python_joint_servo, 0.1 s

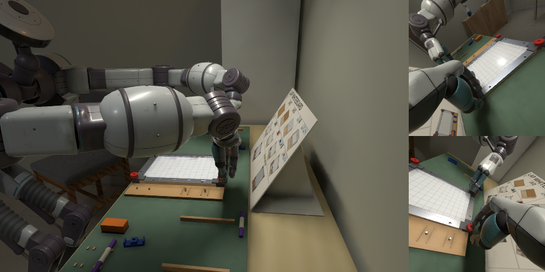R joints 129 40 -97 77 122 -58 -50, 867 -140 852, 0 2 -100, 22 98 2, 20, tips 21 37 153, 34 82 155, 9 74 153. L joints 121 34 -84 73 120 -75 -67, 834 93 850, 0 -2 -100, 20 98 -2, 21, tips 21 -37 153, 34 -76 154, 9 -82 155. Torso joints 280. Base. Camera 933 -870 1242, -16 93 -34, 99 16 -4
right.servo_j([2.248, 0.703, -1.687, 1.339, 2.128, -1.019, -0.881])
right.gripper.move(0.020)
right.move_thumb(0.021, 0.037, 0.153)
right.move_index(0.034, 0.082, 0.155)
right.move_middle(0.009, 0.074, 0.153)
left.servo_j([2.119, 0.602, -1.467, 1.278, 2.095, -1.317, -1.171])
left.gripper.move(0.021)
left.move_thumb(0.021, -0.037, 0.153)
left.move_index(0.034, -0.076, 0.154)
left.move_middle(0.009, -0.082, 0.155)
torso.move(0.280)
base.move(0.000, 0.000, 0.000)

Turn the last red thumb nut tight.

right.servo_j([2.262, 0.680, -1.714, 1.344, 2.124, -0.993, -0.858])
right.move_index(0.033, 0.077, 0.154)
right.move_middle(0.009, 0.078, 0.154)
left.servo_j([2.129, 0.570, -1.489, 1.262, 2.102, -1.303, -1.159])
left.gripper.move(0.020)
left.move_thumb(0.022, -0.037, 0.153)
left.move_index(0.034, -0.079, 0.155)
left.move_middle(0.009, -0.077, 0.154)
